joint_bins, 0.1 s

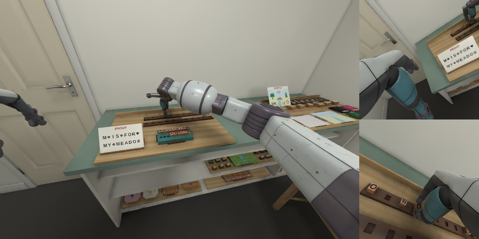R joints 117 28 -76 75 45 -72 57, 1007 -127 860, 9 -2 -100, 98 -16 10, 5, tips 21 39 153, 24 75 154, 8 54 87. L joints 103 69 -36 126 73 -97 47, 637 333 1045, 0 0 -100, -100 0 0, 119, tips 22 14 152, 30 -130 154, 6 -130 154. Torso joints 280. Base. Head -16 31. Camera 265 -24 1252, 82 -23 -52, -27 -96 0

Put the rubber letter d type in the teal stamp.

130 130 128 134 129 124 130 0 128 128 128 128 128 128 128 128 126 128 128 128 128 128 128 128 255 128 128 128 128 128 128 128 128 128 128 128 128 128 128 128
